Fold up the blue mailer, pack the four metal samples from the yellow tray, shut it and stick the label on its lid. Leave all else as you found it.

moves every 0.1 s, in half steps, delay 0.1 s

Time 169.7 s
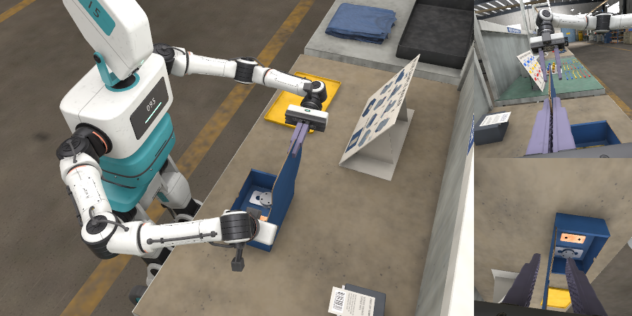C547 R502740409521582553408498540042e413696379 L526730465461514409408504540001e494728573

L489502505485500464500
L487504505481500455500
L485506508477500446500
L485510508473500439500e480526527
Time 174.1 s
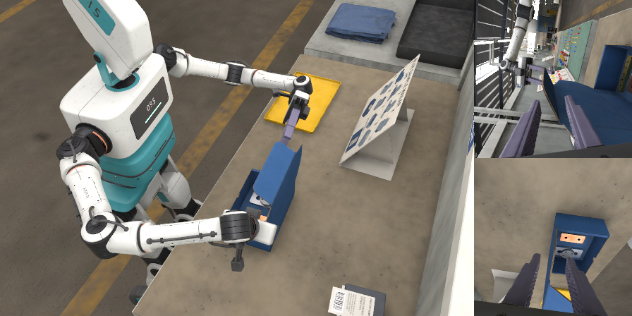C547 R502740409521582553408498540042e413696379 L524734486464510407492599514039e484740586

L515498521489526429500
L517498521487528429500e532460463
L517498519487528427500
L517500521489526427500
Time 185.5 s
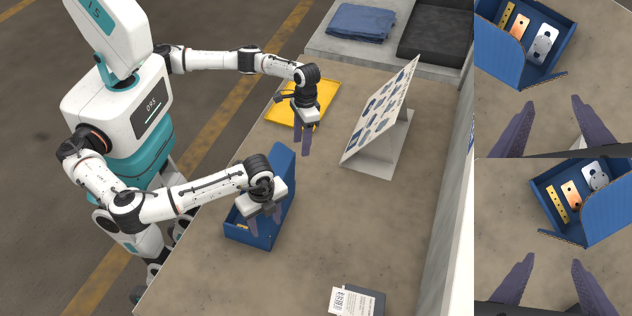C547 R504747414503600509588493547061e431689392 L536747488495599491475507596060e499704550

R502514534508500517500 L477516475508500517500
R500510533 L476508477
R500504541503500497500e505498503 L471502472496500501500
R503502547505500495500e500496500 L469502466492502502500
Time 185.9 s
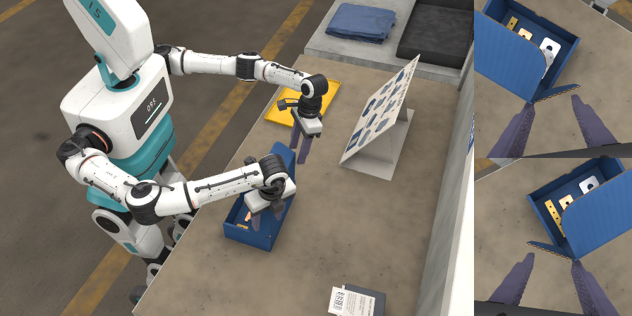C547 R505750422493599514588499547061e436690397 L531750482485599495474501597060e497704543

R501504539509500494500 L471504472490502502500
R495504532511500493500 L473504482488500501500
R492506529513498493500 L474506486484502502500
R488510528514496490500 L471510491482504504500
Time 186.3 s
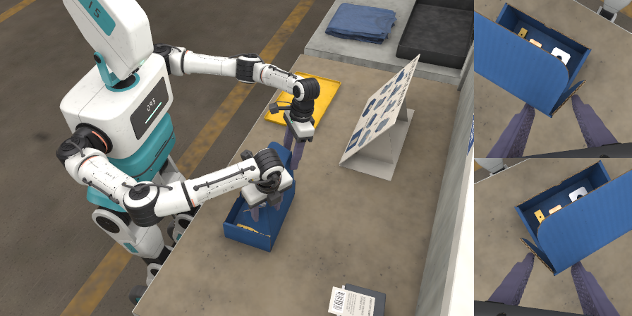C547 R504751430498598520588492547061e433692394 L525751477484598487475508597060e498708547

R481516523518496488500 L468518497479506507500
R474522519521494487500 L468524504475506508500
R473526515523490484500 L469528507473508507500
R475530514521488485497 L471530509474512504497e490544562
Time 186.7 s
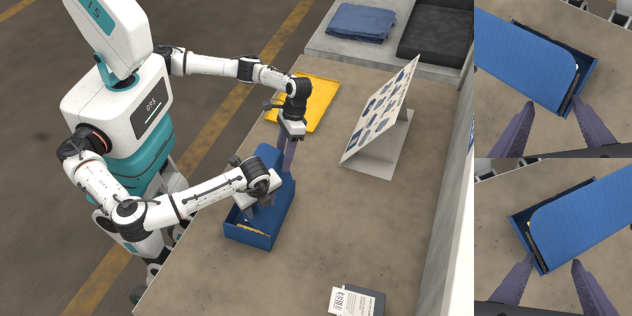C547 R499755435507593536583475549061e424698385 L517755477478593470480526594060e498718559

R478532511517488486500 L477532508478512501500
R484532510513488485500 L483534506481512498500
R489534507509488486496 L489534505483512496509
R493534504509488486500 L493534504485512495500
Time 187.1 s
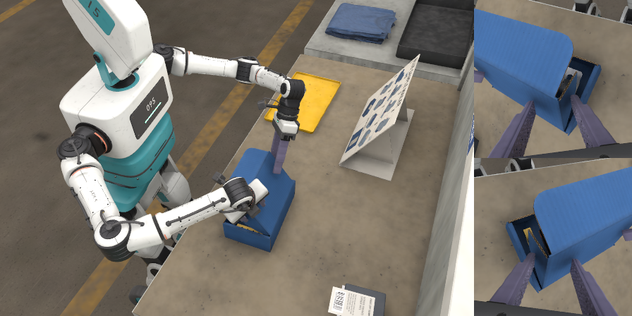C547 R495762437514588546574460553058e415705379 L513762479476587458489541591058e495726569

R496536501507488486503 L498534500485512495500
R501536498505488486500 L502534500486512495500
R507534496505488488500 L505534497486512495500
R511532495504490491500 L510524500488510495500
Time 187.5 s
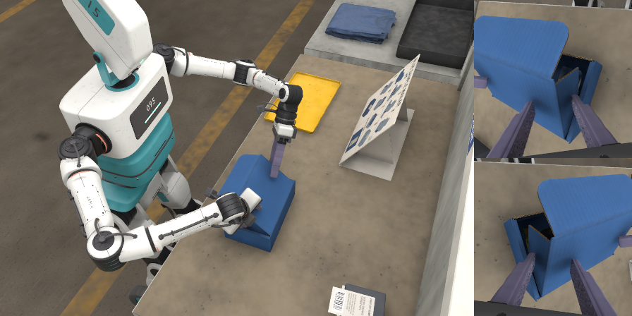C547 R494768437518584551566451557058e411711378 L513768479474584452498549587060e492732574

R513524493 L509486520494510493500
R514514490500500498500 L503448547499516486500
R516514488 L484434570502530467500
R514514488 L463436579503544454500
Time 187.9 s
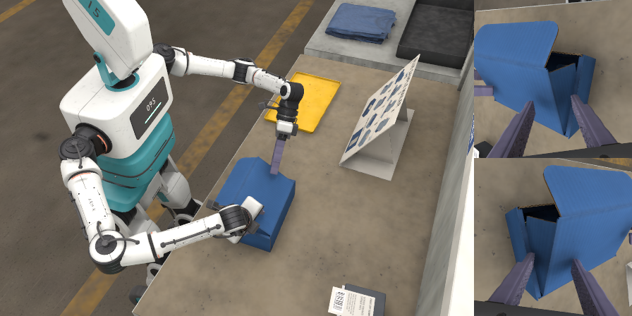C547 R497772435520582553562447558061e412713379 L513763486477584451513552584059e491729581

R506508492 L448442574507546453500
L437452554514538457500
L423472512529518475500
L407486473541496490500e546446411
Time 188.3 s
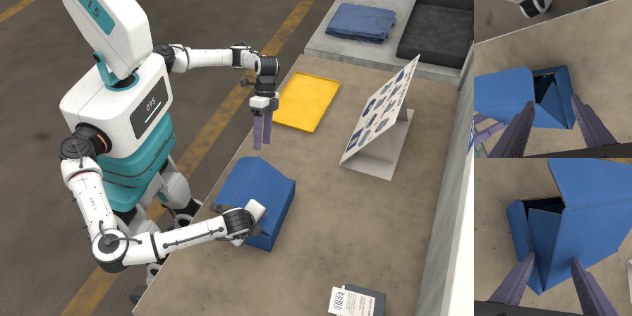C547 R498773434520583553562448558061e413714379 L498751499495594466553531579059e491721587

L400492452547482497500e553414376
L399498446543480500500e537392364
L405508437531484501500
Re500498498 L415518430518490500500e500422381
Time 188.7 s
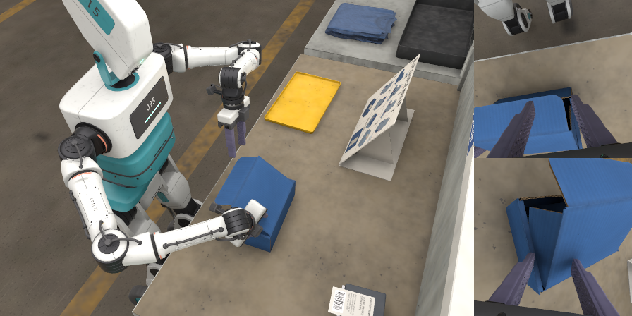C547 R498773434520583553562448558061e413712379 L477750487500600496542503591059e499703558

L430526430509496502500e492446405
L449522440e486486425
L471514464
L491502488
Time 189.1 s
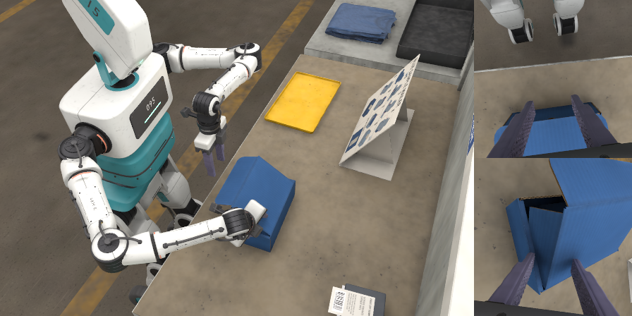C547 R498773434520582553562448558061e413713379 L465755476500600501540499592059e497697542

L500498498498500500500
hold
hold
L517518494
